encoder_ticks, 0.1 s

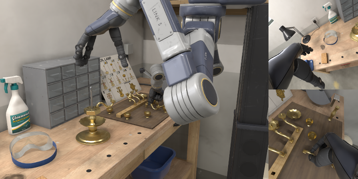R joints 99 40 -120 103 2 -89 141, 359 -384 46, 36 3 -93, -29 -95 -15, 0, tips 15 37 124, 16 55 125, 7 44 66, -9 40 58, -21 40 53. L joints -92 -66 147 123 82 -115 15, 322 373 413, 0 0 -100, -100 0 0, 96, tips 15 12 123, 21 -106 124, 4 -106 125, -13 -107 122, -28 -104 102. Torso joints 760. Base. Camera 47 1016 536, 27 -92 -28, -96 -28 0
3170,2507,679,3221,2066,1034,3648,0,15,37,124,16,55,125,7,44,66,-9,40,58,-21,40,53,1002,1294,3716,3451,2977,745,2222,96,15,12,123,21,-106,124,4,-106,125,-13,-107,122,-28,-104,102,760,0,0,2048

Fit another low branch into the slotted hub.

3170,2508,679,3221,2066,1033,3648,0,17,52,118,19,40,118,7,44,63,-10,41,56,-21,41,52,1002,1294,3716,3451,2977,745,2222,96,15,12,123,21,-106,124,4,-106,125,-13,-107,122,-28,-104,102,760,0,0,2048
